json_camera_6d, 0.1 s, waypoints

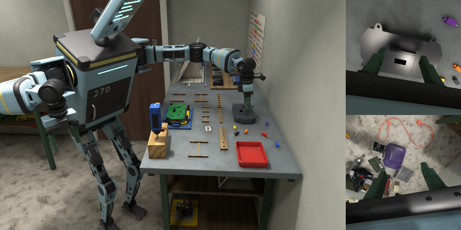R -395 105 964, 5 90 44, 79 -31 53, 70. L 395 -59 1378, 15 89 43, -11 45 -89, 70. Base. Camera 650, -4 -89 -44
{"right": {"position": [-0.395, 0.105, 0.964], "rotation": [-0.611, -0.323, 0.723, 0.790, -0.307, 0.530], "gripper": 0.070}, "left": {"position": [0.395, -0.059, 1.378], "rotation": [0.983, -0.084, -0.161, -0.107, 0.449, -0.887], "gripper": 0.070}, "base": [0.000, 0.000, 0.000]}

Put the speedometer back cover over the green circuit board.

{"right": {"position": [-0.394, 0.105, 0.963], "rotation": [-0.611, -0.324, 0.723, 0.790, -0.307, 0.530], "gripper": 0.070}, "left": {"position": [0.397, -0.047, 1.383], "rotation": [0.983, -0.084, -0.163, -0.109, 0.448, -0.887], "gripper": 0.070}, "base": [0.000, 0.000, 0.000]}
